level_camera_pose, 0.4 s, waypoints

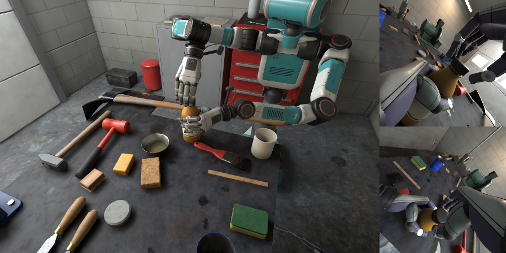R -5 402 622, -11 99 2, -19 0 -98, 52, tips 15 14 122, 21 81 123, 4 81 123, -12 81 120, -28 82 106. L -26 481 629, -88 18 45, 46 0 89, 51, tips 15 -17 121, 21 -91 122, 4 -76 123, -12 -81 120, -28 -94 102. Camera 595, -2 65 76, 100 2 0
R499600406489599502481500402052t500500500i500500500m500500500r500500500l500500500 L493620407412518545546500589051t500500500i500500500m500500500r500500500l500500500

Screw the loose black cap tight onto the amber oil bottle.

R499601406490599494550500413052 L493620408412518545546500589036t503459485i500513501m500513497r500502500l500501500
